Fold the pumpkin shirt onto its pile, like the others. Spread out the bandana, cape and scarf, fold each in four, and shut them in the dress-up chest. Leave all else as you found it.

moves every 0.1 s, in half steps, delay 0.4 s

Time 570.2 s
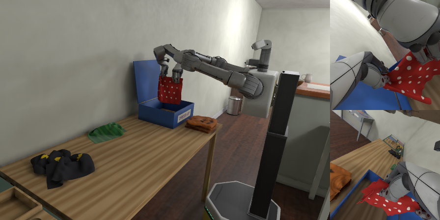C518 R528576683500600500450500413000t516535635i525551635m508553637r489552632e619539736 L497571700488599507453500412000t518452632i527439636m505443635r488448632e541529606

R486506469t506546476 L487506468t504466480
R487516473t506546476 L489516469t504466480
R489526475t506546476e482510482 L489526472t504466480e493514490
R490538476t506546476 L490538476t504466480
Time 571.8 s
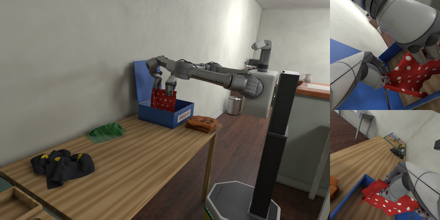C518 R516598659500600501450501413000t516535635i525551635m508553637r489552632e605550722 L486593675487599506454500411000t518452632i527439636m505443635r488448632e530539581

R503508480t506546477 L501508482t504466480
R504504490t506546477 L501502490t504466480
Rt506546476 Lt504466480
Rt506546476 Lt504466480
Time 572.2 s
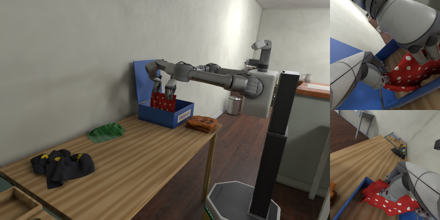C518 R516604652500600501450501413000t516535635i525551635m508553637r489552632e602552719 L486599668487599507454500411000t518452632i527439636m505443635r488448632e529541573

Rt506546476 Lt504466480
Rt506546476 Lt504466480
Rt506546476 Lt504466480
R504496501t506546476 L504496501t504466480
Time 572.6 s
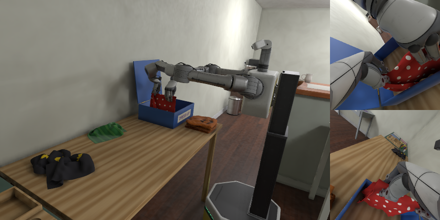C518 R516605649500600501450501413000t516535635i525551635m508553637r489552632e601553718 L485600666487599507454500411000t518452632i527439636m505443635r488448632e528542571

Rt506546476 Lt504466480
Rt506546476 Lt504466480
Rt506546476 Lt504466480
Rt506546476 Lt504466480
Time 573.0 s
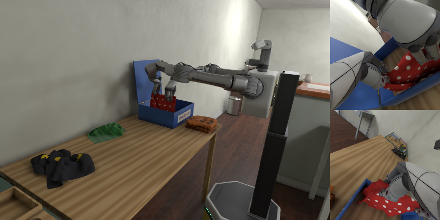C518 R516605649499600501450500413000t516535635i525551635m508553637r489552632e601553718 L486600666487599507454500411000t518452632i527439636m505443635r488448632e528542571

Rt506546476 Lt504466480
Rt506546476 Lt504466480
Rt506546476 Lt504466480
R506500506t506546476 L507500504t504466480
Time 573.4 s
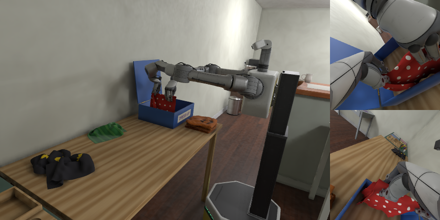C518 R516605649499600501450500413000t516535635i525551635m508553637r489552632e601553718 L486600666487599507454500411000t518452632i527439636m505443635r488448632e528542571

R509504508t506546476 L510504510t504466480
R511508514t506546476 L511510517t504466480
R514514520t506546476 L513514521t504466480
R517518525499500499500t506546476 L514518525500500500500t504466480
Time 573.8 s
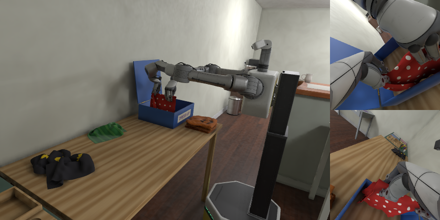C518 R516605649499600501450500413000t516535635i525551635m508553637r489552632e601553718 L486600666487599507454500411000t518452632i527439636m505443635r488448632e528542571

R517520528t506546476 L516520530t504466480e504512535
R517520528t506546476 L517524531t504466480
R519522527t506546476 L517524528t504466480
R519524527t506546476 L519526527t504466480
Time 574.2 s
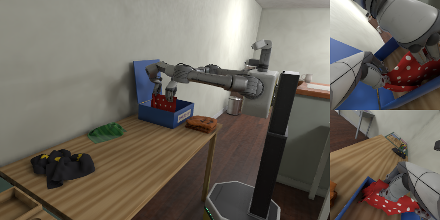C518 R517607652499600501450500413000t516535635i525551635m508553637r489552632e603554720 L487602669487599506454500411000t518452632i527439636m505443635r488448632e528543573

R517528528t506546476 L516526527t504466480
R517528525t506546476e514516514 L516528527t504466480
R517528525t506546476e514510514 L516528527t504466480
R516528524t506546476e510516510 L517528525t504466480
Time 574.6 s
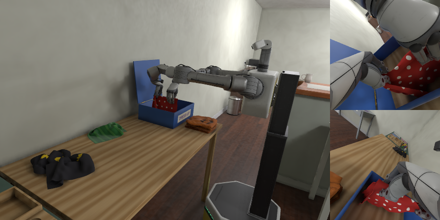C518 R520612658500600500450500413000t516535635i525551635m508553637r489552632e607558725 L490608675488599506454500411000t518452632i527439636m505443635r488448632e529545578

R516530524t506546476 L516528524t504466480
R517530525t506546476 L516528524t504466480
R517530525t506546476 L516528524t504466480
R516528524t506546476 L516528524t504466480
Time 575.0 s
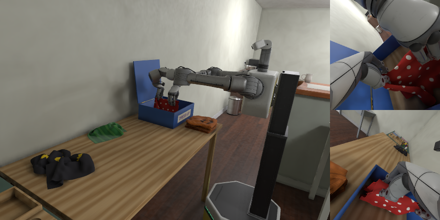C518 R523618664500600500450500413000t516535635i525551635m508553637r489552632e610560729 L493614681488599506454500411000t518452632i527439636m505443635r488448632e530549583

R517528525t506546476 L516528524t504466480
R516526527t506546476 L517528525t504466480e513518538
R516526527t506546476 L517528525t504466480
R517526525t506546476 L517526525t504466480
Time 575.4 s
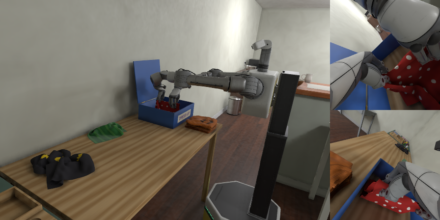C518 R526625669500600500450500413000t516535635i525551635m508553637r489552632e614564732 L495620687488599506454500411000t518452632i527439636m505443635r488448632e531553588

R517524525t506546476 L516528524t504466480
R517524525t506546476 L517526525t504466480
R517524525t506546476 L517526525t504466480
R516524524t506546476 L517528525t504466480
